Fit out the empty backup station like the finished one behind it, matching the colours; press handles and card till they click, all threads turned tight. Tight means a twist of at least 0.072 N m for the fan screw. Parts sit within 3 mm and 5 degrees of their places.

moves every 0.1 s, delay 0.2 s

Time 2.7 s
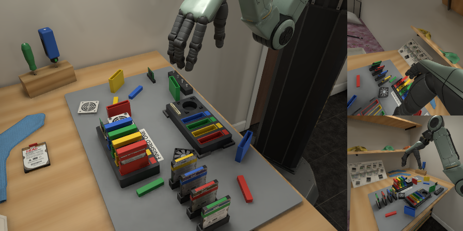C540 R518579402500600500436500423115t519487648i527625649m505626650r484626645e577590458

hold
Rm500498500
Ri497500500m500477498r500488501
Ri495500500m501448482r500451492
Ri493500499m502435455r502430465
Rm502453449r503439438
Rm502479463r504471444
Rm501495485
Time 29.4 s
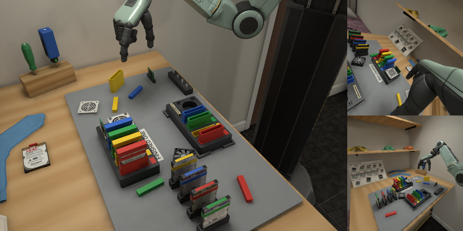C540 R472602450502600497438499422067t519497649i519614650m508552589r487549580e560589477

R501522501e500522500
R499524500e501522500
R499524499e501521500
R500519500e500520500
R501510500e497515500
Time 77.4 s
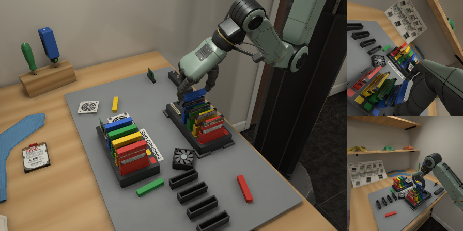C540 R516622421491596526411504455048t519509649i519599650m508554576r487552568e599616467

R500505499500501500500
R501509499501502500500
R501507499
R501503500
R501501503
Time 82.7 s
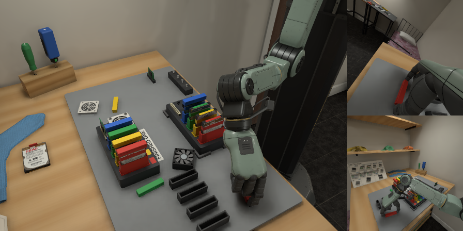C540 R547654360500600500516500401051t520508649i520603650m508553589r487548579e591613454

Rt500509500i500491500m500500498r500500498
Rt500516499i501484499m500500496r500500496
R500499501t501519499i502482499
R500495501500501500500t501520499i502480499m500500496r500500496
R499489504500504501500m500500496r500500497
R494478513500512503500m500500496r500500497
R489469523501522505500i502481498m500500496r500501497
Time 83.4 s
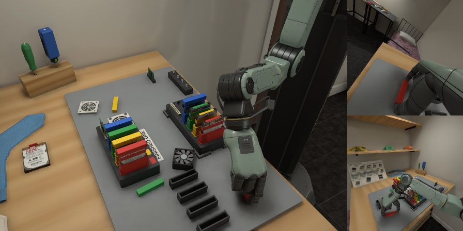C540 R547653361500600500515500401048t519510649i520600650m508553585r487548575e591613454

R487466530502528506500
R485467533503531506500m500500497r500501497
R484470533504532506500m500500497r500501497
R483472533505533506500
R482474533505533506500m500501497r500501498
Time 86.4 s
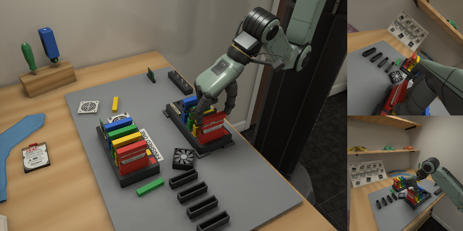C540 R528627400500600501411500455048t520510649i519600650m508554575r486552568e603616469

hold
R500500500t501515499i501486499
R500501500t500505500i500495500
Rt500499500i500501500
hold
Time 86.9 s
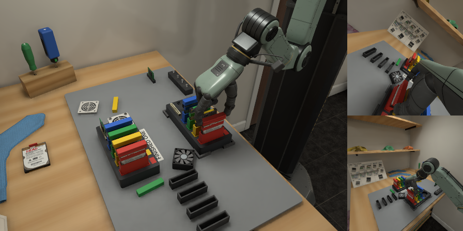C540 R528627400500600501411500455049t520509648i519600650m508554575r486552568e603616469

Rt500499500i500501500
hold
Rt500497500i500503500
Rt500494500i500507500m500499504r500499503
R500495500t500491500i500510500m500498508r500499506
R498489498t500492500i501509500m500498509r501499506
R489482490502499501500t500496500m500499508r501499507
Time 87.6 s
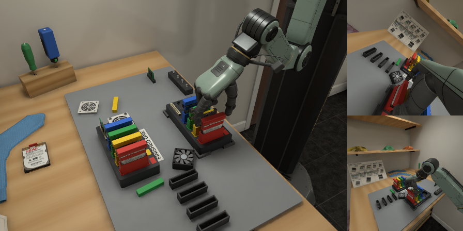C540 R528627400499600501411500455060t520502649i519609650m508553579r486551570e603616469

R479479479505498502500m500500506r500499505
R466491467507498503500m500501504r500498505
R457506459509498505500
R457516459509497505500
R460521461507497505500m500500501
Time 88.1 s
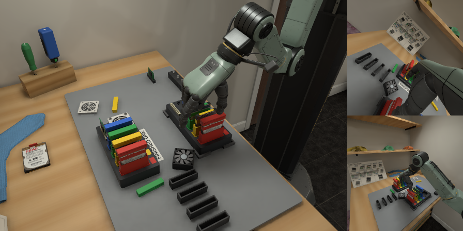C540 R516621390496599509412501453066t520498648i520614650m508552589r486549578e592614456

R463524465506497506500
R466526468506497506500
R469529470505497505500
R472531473504498504500
R475532476504498504500
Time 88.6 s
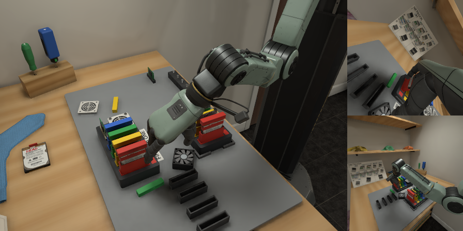C540 R495633370487596524414501449066t520498649i520614650m508552590r487548579e579606439

R483528483502498504500
R491523491501499503500
R497514497
R499505500
R500501501
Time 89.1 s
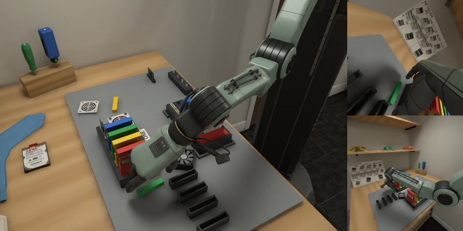C540 R485647361482594530415501447066t520498649i520614650m508552590r487548579e573599430

hold
Rt500502500i500498500
R500504500t500506500i500495500
R500507500i500494500
R500509500t500506500i500494500
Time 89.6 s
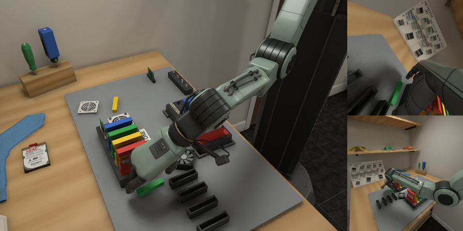C540 R485648361481594529415500447064t520499649i520613650m508552590r487548579e573599431

R500510500t500505500i500494500
R500511501t500505500i500494500
R500509500t500505500i500494500
R500505500t500505500i500495500
Rt500501500i500499500
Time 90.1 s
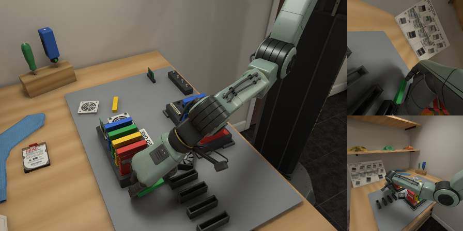C540 R485653361482594529415500447050t520508649i520603650m508552590r487548579e573599431

Rt500507500i500493500m500500499r500500499
Rt501514500i501486500m500499496r500500497
Rt501519499i501481499r500500496
Rm500500496
R500500500t501520499i502481499m500500496r500500497
R500495500m500500496r500500497
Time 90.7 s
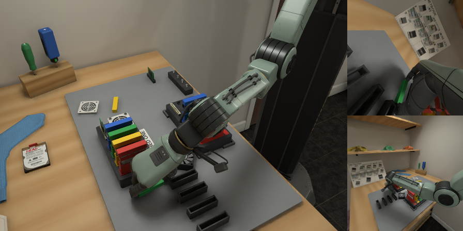C540 R485654361482594529415500447047t519510649i519600650m508552586r487548576e573599431

R501487502m500500496r500500497
R506472509501501500500m500500496r500501497
R512458517503501501500i501480498m500500496r500501497
R520456527504501502500
R525462535505502502500m500501497r500501497
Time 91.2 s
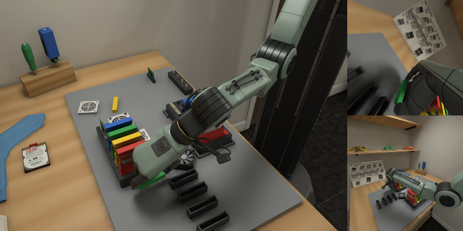C540 R487642365481593531415500447047t519510649i520601650m508552579r487549571e575601433

R529468541507502501500
R532472546508502501500
R535477550509503502500m500501499r500502499
R537482552509503502500
R536487552509503502500
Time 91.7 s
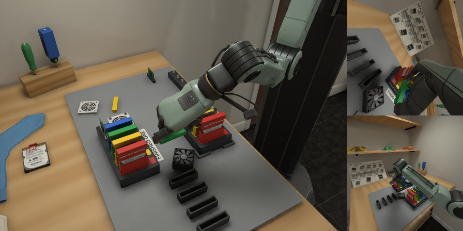C540 R501626386478589539414501449047t519510649i519600650m508553576r486550568e584608442

R535493549509503502500
R528499539508503501500
R518506526506502500500
R509507514504501500500
R503504505
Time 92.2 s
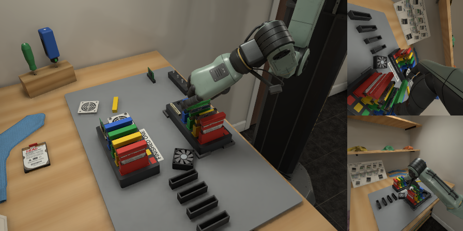C540 R519621411477583551411504454048t519510649i519600650m508554576r486552568e597615458

hold
hold
hold
R500504500500501499500
R501508500500502499500
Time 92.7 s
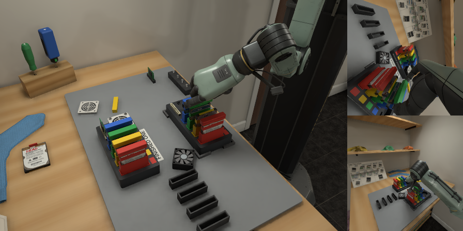C540 R520623413477581554411505454048t519510649i519600650m508554576r486552568e600615461

R500507500
R500503500
R501501502
R502501504498500499500
R500500506492500498500
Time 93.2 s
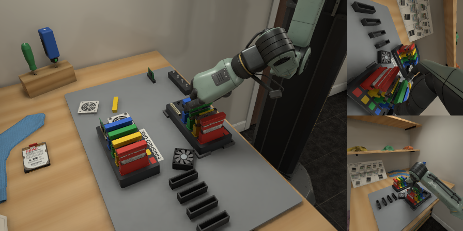C540 R520625413479581554410506456048t519510649i519600650m508554576r486552568e600615461

R499500506486500496500
R499501505483500495500
R498502504484500495500
R499503502490500497500
R499504500
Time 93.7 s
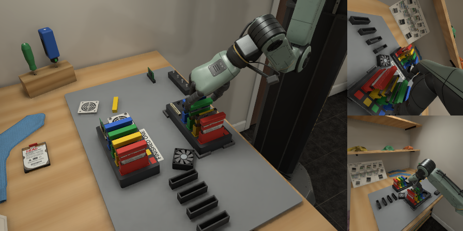C540 R520626415484592536411502455048t519510649i519600650m508554576r486552568e602616467

hold
R500500499
hold
Rt500520498i503481498
Rt500515499i502485499
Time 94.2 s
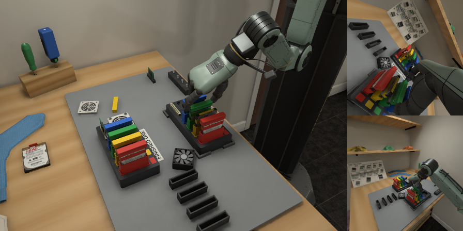C540 R520627415485594530411500455048t519510649i519600650m508554576r486552568e603616469

R500501500t500505500i500495500
Rt501500500i499500500
R500501500t501500500i500501500
Rt501499500i500501500
hold
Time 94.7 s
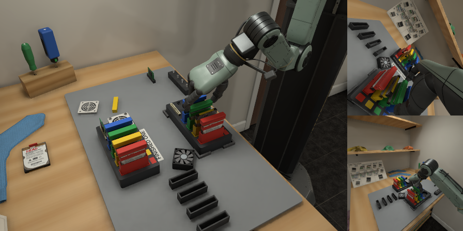C540 R520627415485594530411500455050t519509649i519602650m508554576r486552568e603616469

Rt500497500i500503500
Rt500494500i500507500m500499504r500499503
R500499500t500490500i500510500m500499507r500499506
R500495500t500493500i500508500m500501508r500499506
R497489501500502500500i501505500m500500507r500499506
R487483506499509499500m500500506r500498505
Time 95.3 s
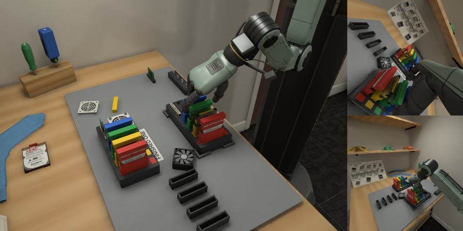C540 R520627415485594530411501455062t519500649i519611650m508553581r487551572e603616469

R475481512497518499500m500499505r500498505
R464488516495526499500
R458498519495531499500
R456505521495532499500m500500501r500500501
R457509522495532501500
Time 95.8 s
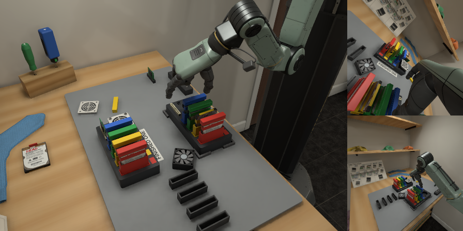C540 R508620420496596528401500484066t519498649i520614650m508553589r487548579e594615461

R457511522495533502500
R457513522495533503500
R457515522495533503500
R458517522496532504500
R459517521497532505500
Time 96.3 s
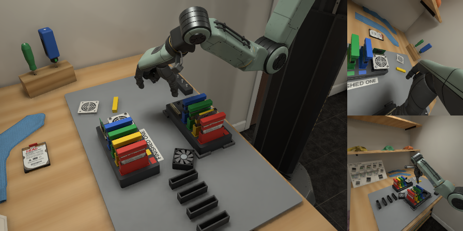C540 R485626432509598515411501545066t519498649i520614650m508553590r487548580e576609454

R460518520497531505500
R464518518497528505500
R468517516498525505500
R470516515498523505500
R474516513499521504500
